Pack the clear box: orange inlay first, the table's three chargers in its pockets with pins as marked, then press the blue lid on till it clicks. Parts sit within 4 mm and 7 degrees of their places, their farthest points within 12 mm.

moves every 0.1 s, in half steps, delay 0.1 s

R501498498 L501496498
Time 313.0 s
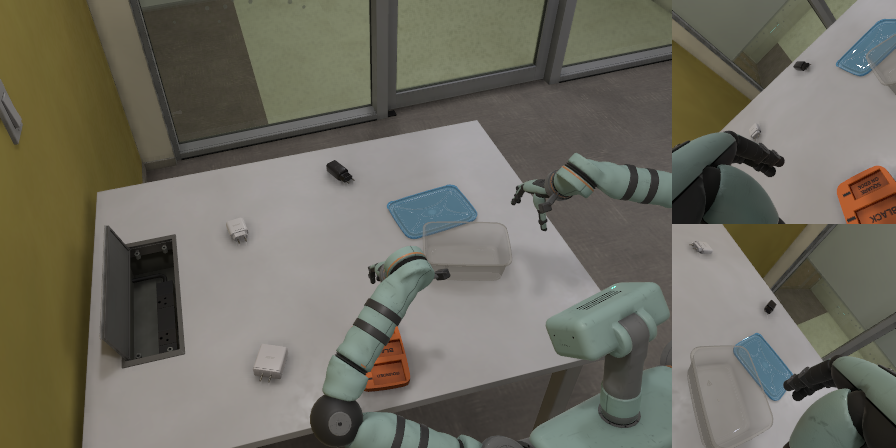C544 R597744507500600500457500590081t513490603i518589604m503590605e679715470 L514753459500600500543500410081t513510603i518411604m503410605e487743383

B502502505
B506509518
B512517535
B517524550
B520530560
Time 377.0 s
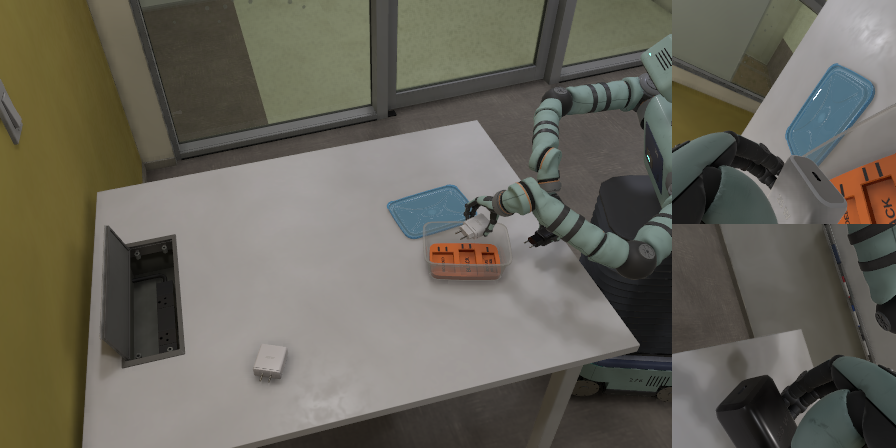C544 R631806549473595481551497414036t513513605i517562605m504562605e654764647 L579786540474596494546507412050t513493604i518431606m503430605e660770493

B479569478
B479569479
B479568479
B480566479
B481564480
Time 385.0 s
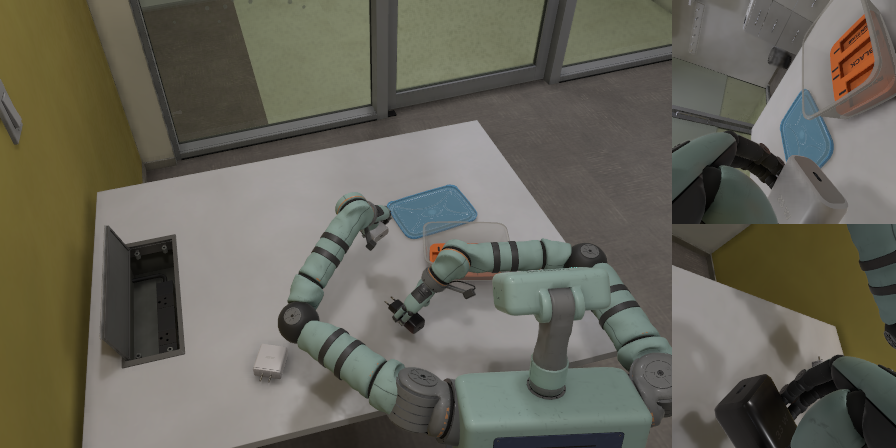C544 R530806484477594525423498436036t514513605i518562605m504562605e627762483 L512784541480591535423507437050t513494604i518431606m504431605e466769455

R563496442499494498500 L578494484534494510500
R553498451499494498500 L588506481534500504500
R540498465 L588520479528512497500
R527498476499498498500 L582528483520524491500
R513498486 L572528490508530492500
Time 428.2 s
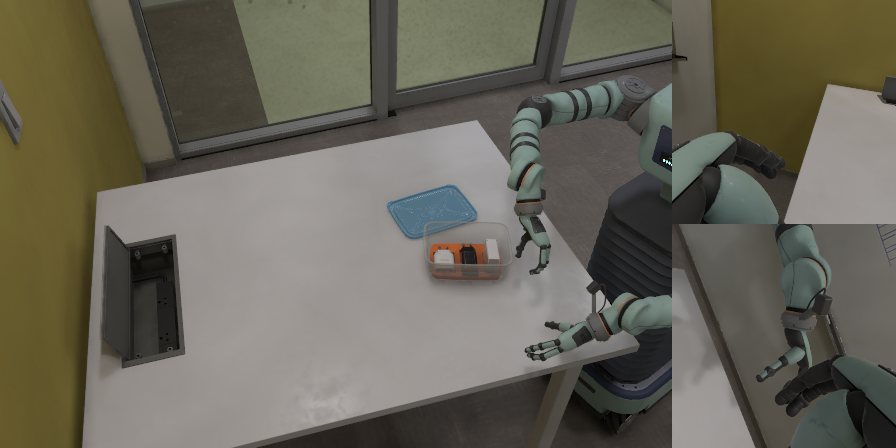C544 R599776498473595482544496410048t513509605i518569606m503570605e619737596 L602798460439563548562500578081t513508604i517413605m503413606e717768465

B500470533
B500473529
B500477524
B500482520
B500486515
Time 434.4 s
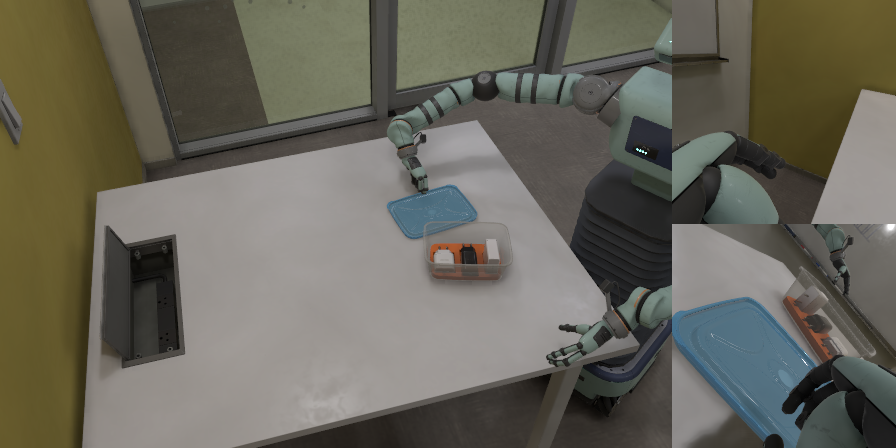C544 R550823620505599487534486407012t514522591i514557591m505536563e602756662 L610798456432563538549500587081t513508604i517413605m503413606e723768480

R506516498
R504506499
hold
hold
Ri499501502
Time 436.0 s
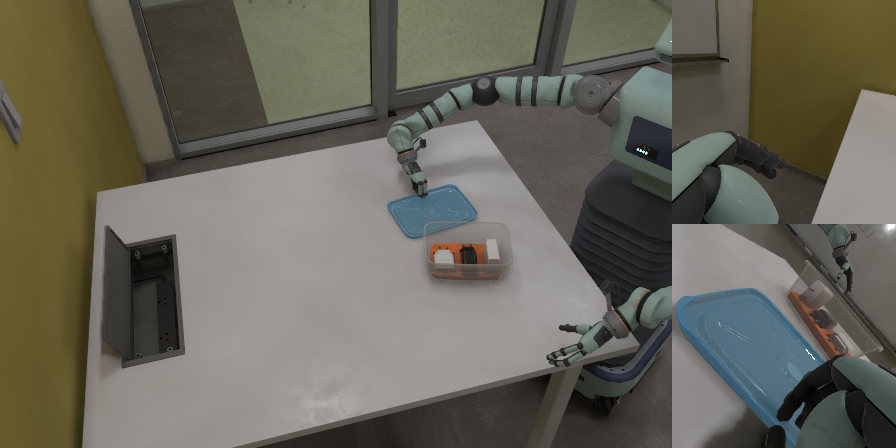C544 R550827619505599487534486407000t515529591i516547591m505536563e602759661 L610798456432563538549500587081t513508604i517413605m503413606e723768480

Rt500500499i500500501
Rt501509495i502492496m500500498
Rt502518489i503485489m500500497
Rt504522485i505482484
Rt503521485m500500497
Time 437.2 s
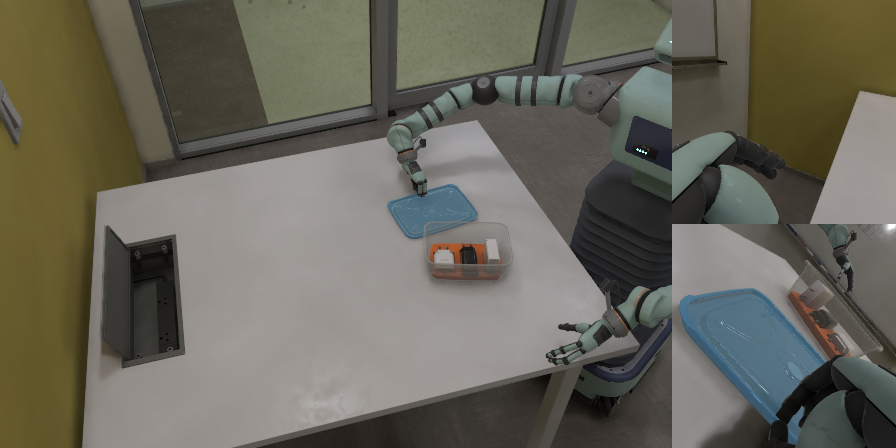C544 R550825619505599487534486407000t515533590i516544592m505537555e602757662 L610797458431562538551503586076t513504605i517417606m503416606e724768480

R506438498 L504474530488508518500i500510500m500511500
R504432501t504521484i505480482m500501499 L501470537485512521500t500499500i500499500m500501500
R504430501 L500468539483514523500t501485499i500509500m500507499
R502432499 L499470537485512522500t500497500i500500499m500500499
R502436499 L498474533489510520500t500486499i500506500m500504500
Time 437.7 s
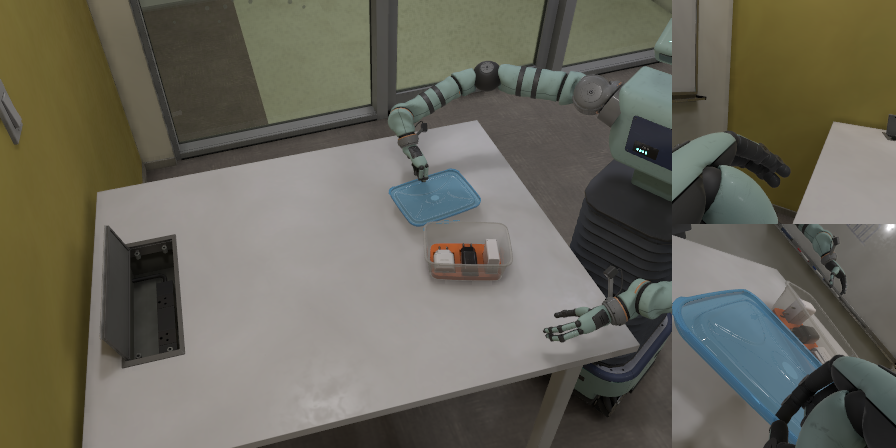C544 R550808619504599487534486407000t515533590i516544592m505538553e604748666 L609790467425554537556525579048t513489605i517429606m503427605e729774480

R504448499 L500480525491508515500t500506500i500498500m500500501
R504462499 L502486516494504510500t500506500
R504480501 L503492510497502505500i500499499
R504492501
hold
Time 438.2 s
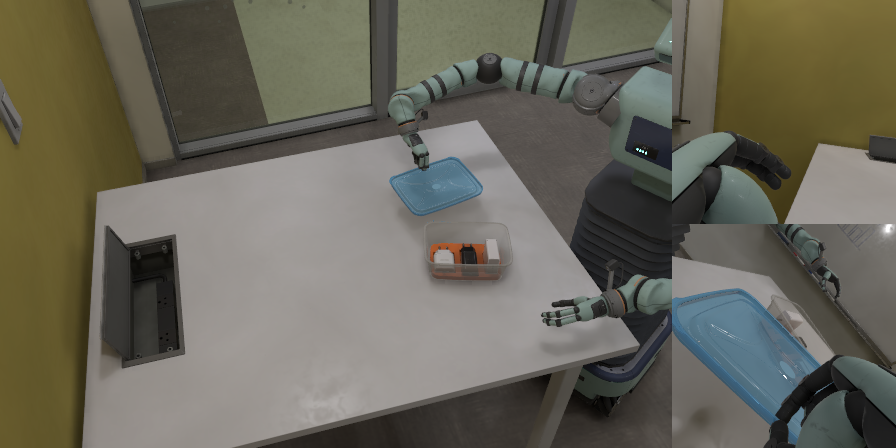C544 R550800619505599487534486407000t515533590i516544592m505538553e604744667 L608787471422550538557533575054t513493605i517427605m503427606e729777481

Lm500500499
R504496499
hold
hold
L504498499
hold
L504496501
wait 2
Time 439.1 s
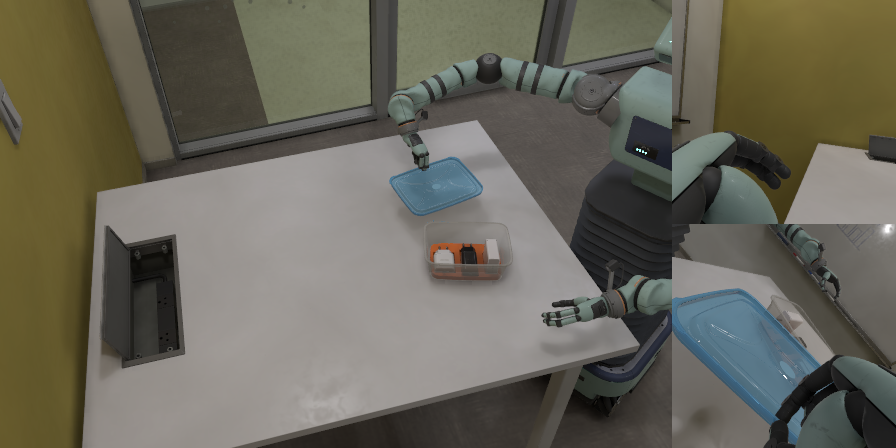C544 R550800619505599487534486407000t515533590i516544592m505538553e604744667 L609787471422550538557533575054t513494605i517427605m503427605e729777481

R504480499500502500500 L501500504501506502500t500495500i500507500m500505500
R505462497 L500504508501510504500t500489500i500512500m500511500
R514442484502506501500 L498508517502516508500t500488500i500512500m500512500
R527430468507512502500 L497514521503522512500t500491500i500505500m500505500
R544432445509520504500 L501516520501522518500t500497500i500503500m500504500
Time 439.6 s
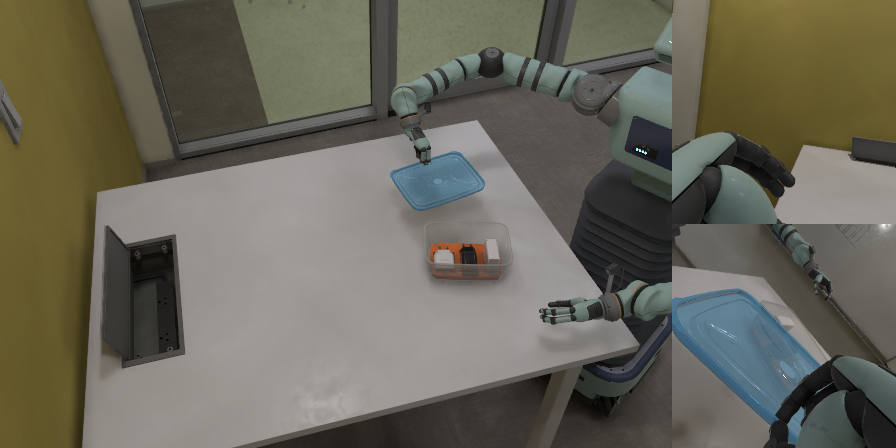C544 R551792617504599489531488406000t515533590i516544592m505538553e606740669 L607789474424546546563534569033t513484605i517439605m503438605e729772479

R557444425513526503500 L505516526500522523500m500501500
R560450414515528502500 L509518543499518527500t501489497i500509498m500505499
R557452409517528502500 L513518550496508532500t500497499i500501500m500501500
R552450408519528503500 L519512549496496532500t501487497i500507499m500504499e520580520
R548448407521528503500 L523504548496488532500t499505501i500496501m500499501e527586524
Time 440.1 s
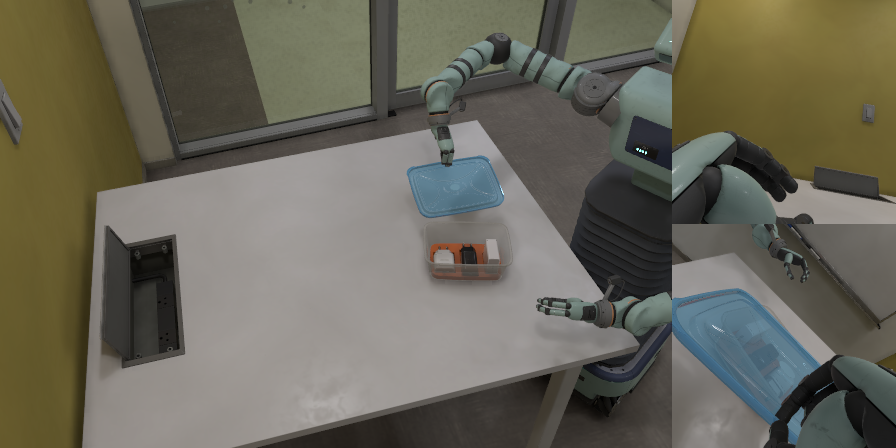C544 R566776593499600506505506400000t515533590i516544592m505538553e609730671 L609794485420526555559553560020t513476603i517444605m503441605e726774481

R542446406523526500500e462496425 L529492548498484533500e530586529
R535446404527522499500 L534484551500484533500
R528446402529520499500 L536474552504488530500
R528452402529522499500 L535468549505492528500
R530464401529524501500 L529468538506496521500
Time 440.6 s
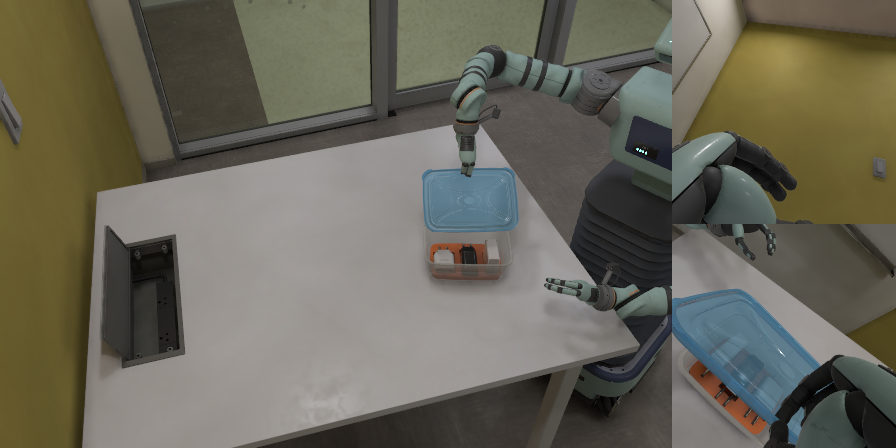C544 R574764570503596528486528405000t515533590i516544592m505538553e600729651 L616790497411504545536565566028t512481604i517441605m503440605e734791487

R531480399529524499500 L521474525505500513500
R533498398527526499500 L514484513504500507500
R536514402523528500500 L505492505501500504500
R535526412518528499500
R532532424516526500500
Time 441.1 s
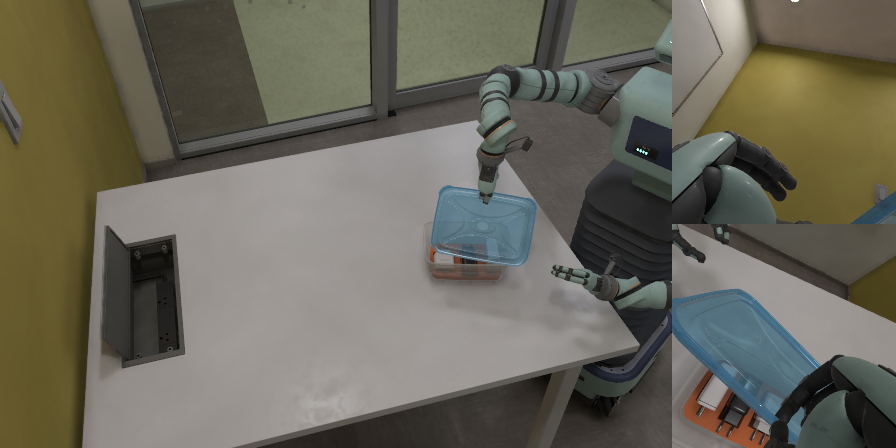C544 R583762543515586549464551422000t515533590i516544592m505538553e601723614 L619786501410495543530566569028t512481604i517441605m503440605e737796490

R523528446511518501500
R516520467506512500500
R509510487 L503496503
hold
hold
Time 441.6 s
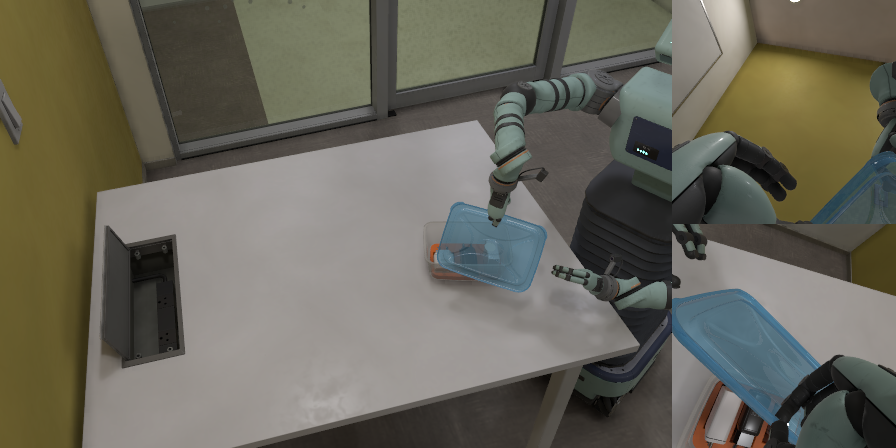C544 R588768532522581554454558432000t515533590i516544592m505538553e608725596 L620786501410495543530566569028t512481604i517441605m503440605e737796490

hold
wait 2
R501498504 L501496502
hold
R501498504
hold
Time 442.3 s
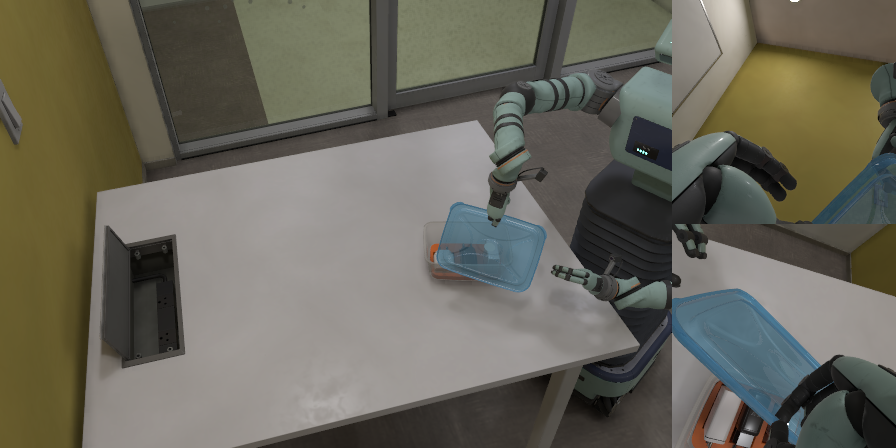C544 R588768532522581554455557432000t515533590i516544592m505538553e607726596 L619785501410495544530566569028t512481604i517441605m503440605e737796490

hold
L488496509
L474494517499500498500
L463492524501498498500
L459492525
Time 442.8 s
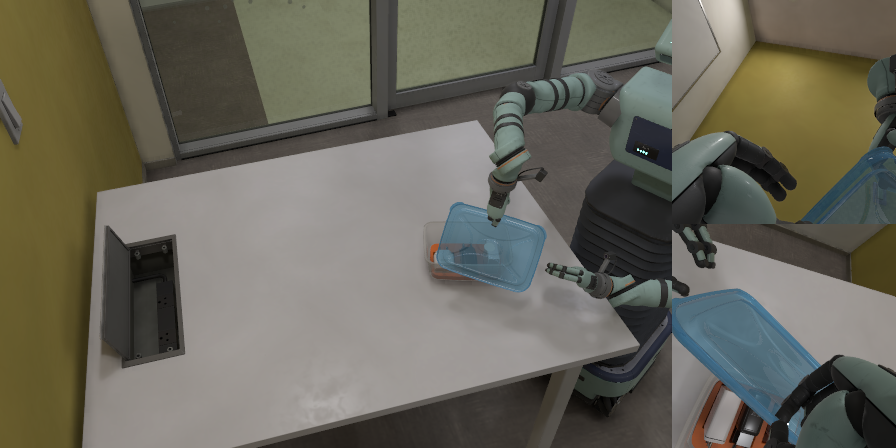C544 R588768532522581554455557432000t515533590i516544592m505538553e607726596 L615785503410496543530566569028t512481604i517441605m503440605e734796491

L460492523
L464494520
L470496518
L475496515
L487494507
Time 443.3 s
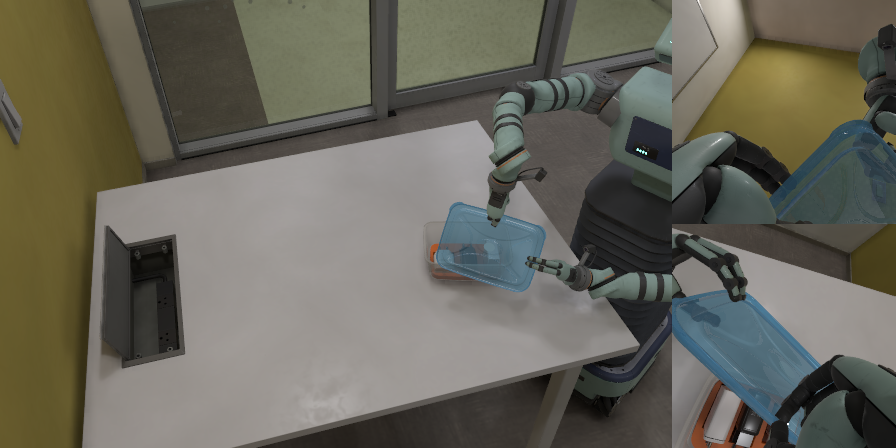C544 R588768533522581554455557432000t515533590i516544592m505538553e607726596 L605785508410496543530566569028t512481604i517441605m503440605e723796497

L499496502
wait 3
Lt500497500i500502500m500503500
Lt500495500i500504500m500505500
Li500504500m500505500
Lt500496500i500504500m500506500
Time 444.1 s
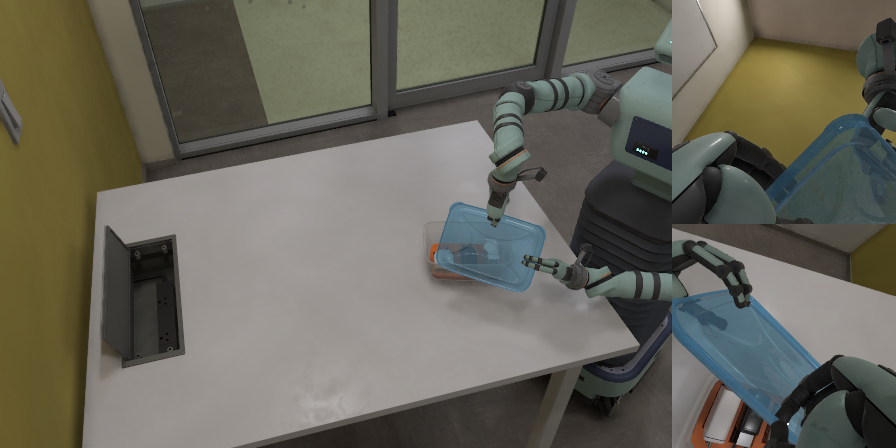C544 R588768533522581554455557432000t515533590i516544592m505538553e607726596 L603784509410496543530566569021t512477604i517444605m503444605e721796498

Lt500496500i500504500m500506500
Li500504500m500506500
Lt500496500i500505500m500506500
Lt500496500i500505500m500506500
Lt500496500i500505500m500506499
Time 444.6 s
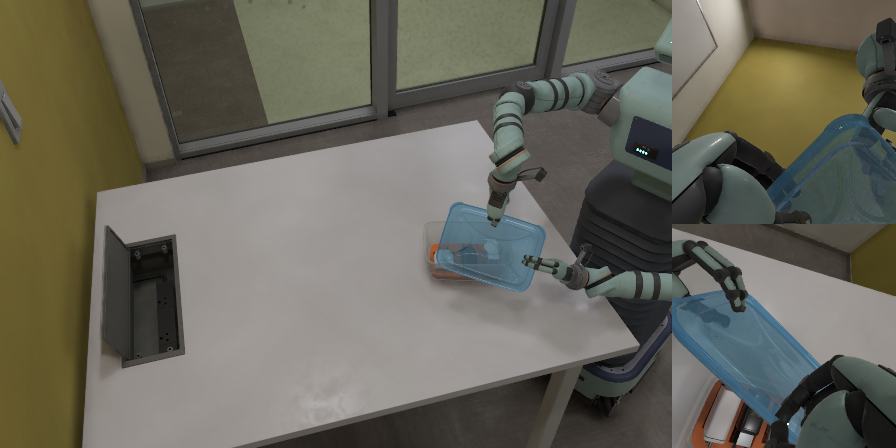C544 R588768533522581554455557432000t515533590i516544592m505538553e607726596 L603784509410496543530566569009t513473604i517449605m503452606e721796498

Lt500496500i500505500m500505499
Lt500496500i500505500m500501500
Lt500501500i500505500
Lt502485495i500509496m501506497
Lt504471485i499517490m501512493
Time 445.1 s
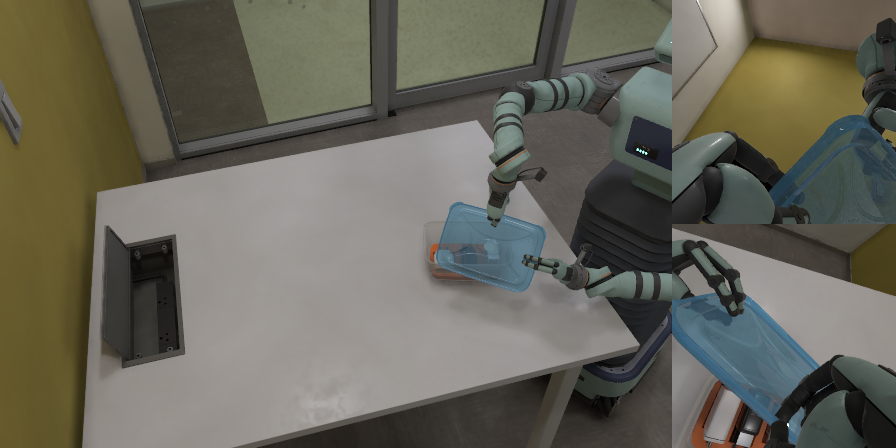C544 R588768533522581554455557432000t515533590i516544592m505538553e607725596 L603784509410496543530566569003t513471605i517456606m503455606e721796498

Lt506461475i498523484m501515491
Lt506463476i498522485
Li498523486m501515491
hold
hold
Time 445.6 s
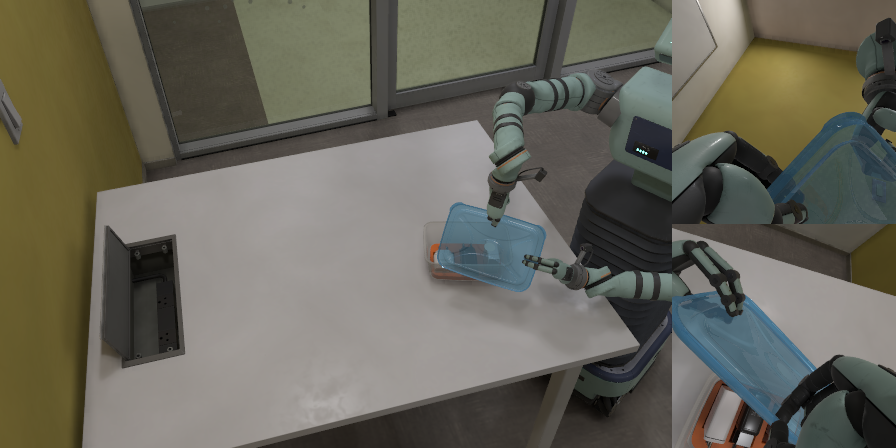C544 R588768533522581554455557432000t515533590i516544592m505538553e607726596 L603784509410496543530566569000t513467604i518456605m503457605e721796498

Rt502512493i502488491
Rt500499500i500499500
Ri500501500
Rt500498500i500502500
Rt500498500i500503500 Lt505465478i498525485
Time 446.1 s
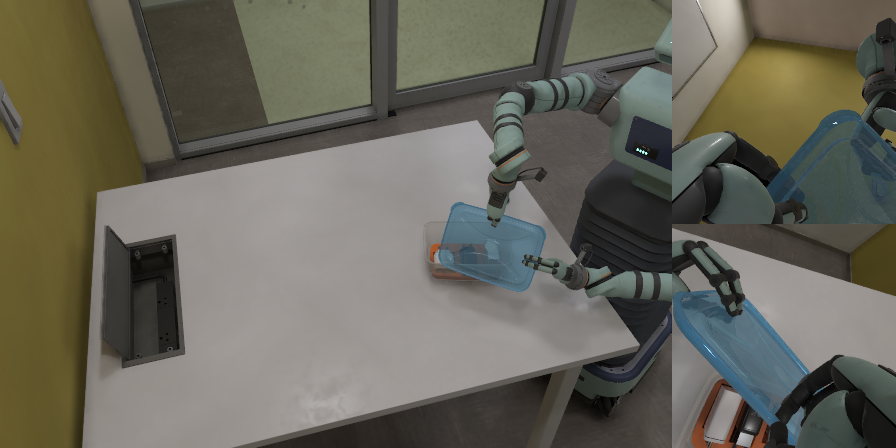C544 R588768533522581554455557432000t515532590i516544592m505538553e607726596 L603784509410496543530566569000t514467603i518456605m503457605e721796498

Rt500497500i499503500
Rt500492500i499509500m500499503
Rt500492501i499509500m500500505
Rt500495500m500500505
Rm500500505
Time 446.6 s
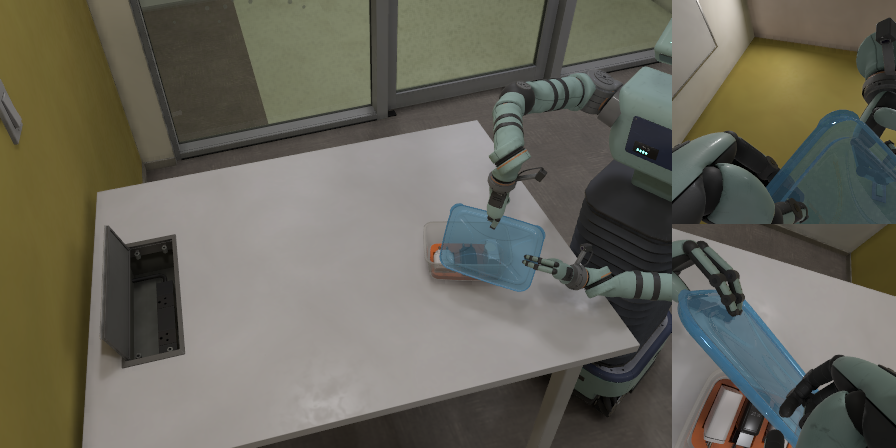C544 R588768533522581554455557432009t515524591i515554592m505537557e607726596 L603784509410496543530566569000t514467603i517456605m503457605e721796498

Rm500499504
hold
Rm500500502
hold
Lt504466478i498525484
hold
R502492499
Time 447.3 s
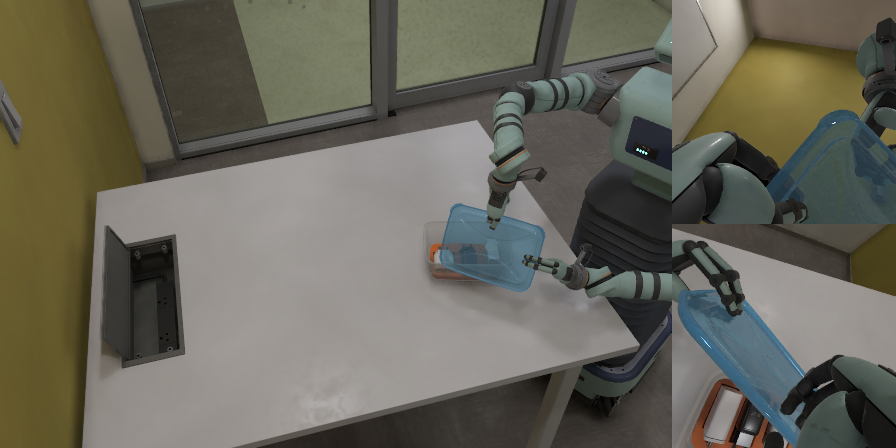C544 R588768533522581554455557432010t515523590i515556592m505537562e607726596 L603784509410496543530566569000t514467603i517456605m503457605e721796498

R500482494
R502468491
R505452495
R508446498
R509454502 L503496503
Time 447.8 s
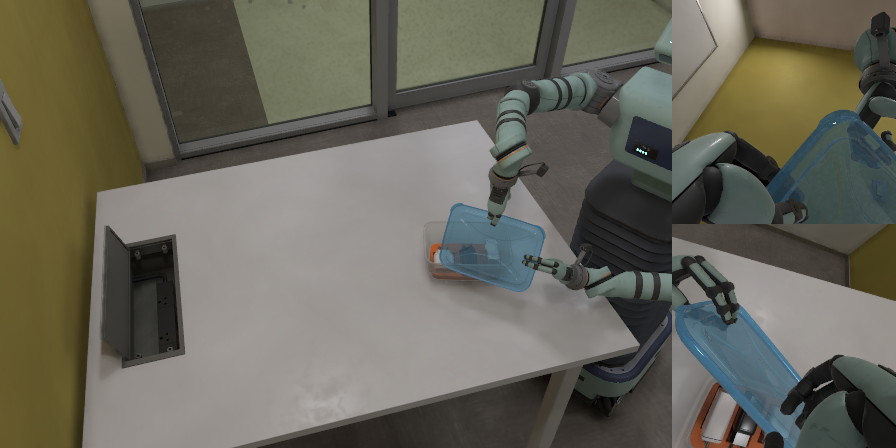C544 R587760531522581554455557432010t515523590i515556592m505537562e611721593 L603784509410496543530566569000t514467603i518456605m503457605e721796498

R505470505
R503486503
hold
hold
R513486503501498502500 L502482501502502499500
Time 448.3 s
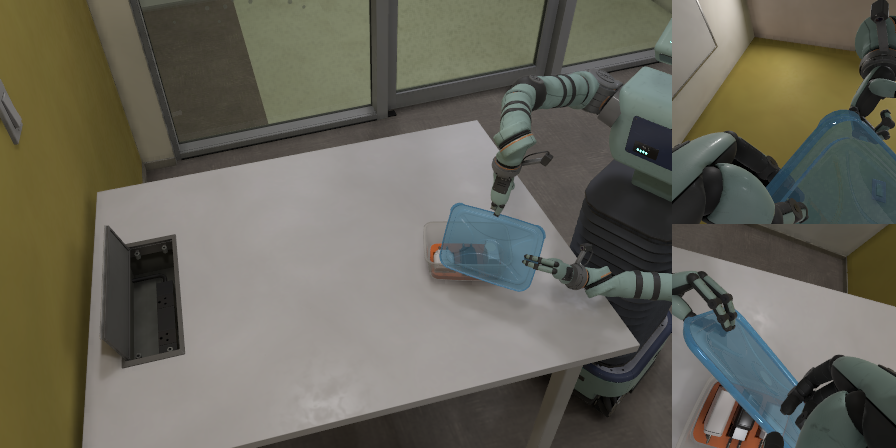C544 R588755531522581554455557432010t515523590i515556592m505537562e612719592 L603785509410496543530566569000t514467603i518456605m503457605e721796498

R524472504499496502500 L506470498506502498500t503466478m501516490
R539454506499494502500 L511476495514506498500
R551440507499492502500 L514484492522510498500
R562428507497490503500 L514490490528512497500
R567422505495490505500 L515492488532512496500
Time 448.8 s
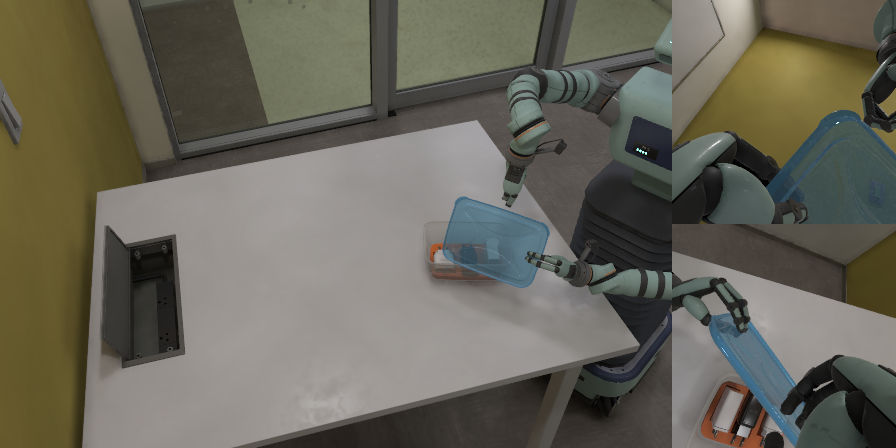C544 R597745532517583554457555429010t515523590i515556592m505537562e614710596 L605780507412492547535555575000t514467603i518456605m504457605e724796496

R566424506497490505500 L515492488534512495500
R557432506499490502500 L514490490534512497500
R543450505498492501500 L514490492534512495500
R528468503498496501500 L513490495534512495500
R513484503 L512490497534512495500
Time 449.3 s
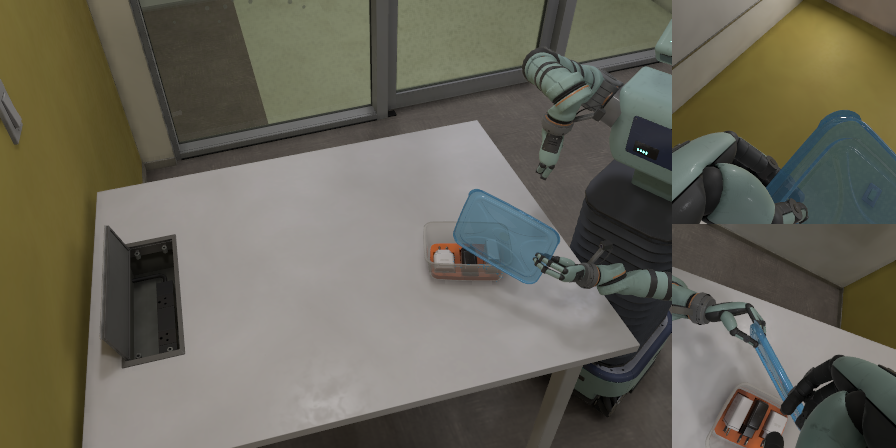C544 R610729532509585553461552424010t515523590i515556592m505537562e619702597 L609778505417480552546530584000t514467603i518456605m504457605e727797495

L510488499534512495500
L510486499533510493500
L509486504533510493500
L508482506533510493500
L506480509535510491500
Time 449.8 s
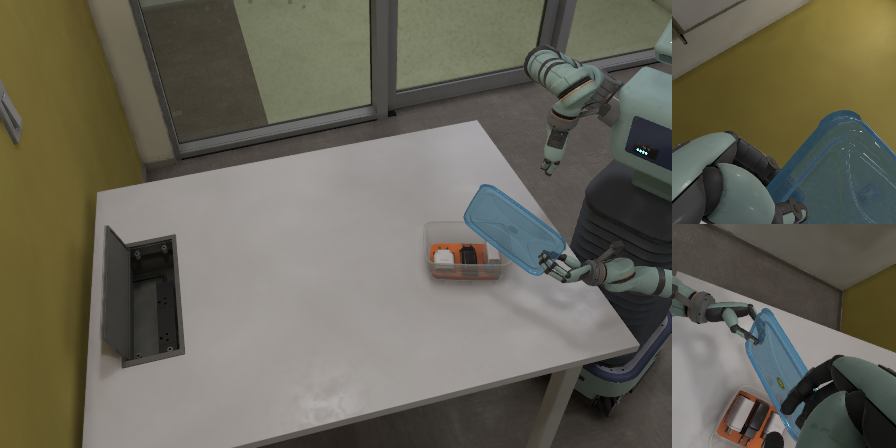C544 R612727532509585552462552423010t515523590i515556592m505537562e620701597 L611776504421466552556497583000t514467603i518456605m504457605e731796492

L504480514534508489500
L501478518534508489500
L498476523534506489500
L493472529534504487500
L488466540533504483500
